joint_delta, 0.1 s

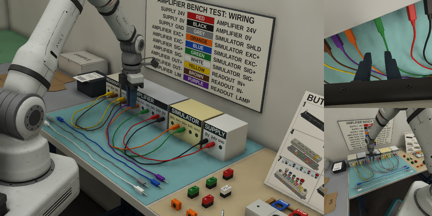R joints 7 37 99 0 44 36, 611 -63 90, 0 0 -100, -68 -73 0, 23. Torso joints 539. Base. Camera -719 -658 700, 86 31 -40, 35 -94 4

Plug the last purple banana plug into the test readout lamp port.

R538466568500469557500
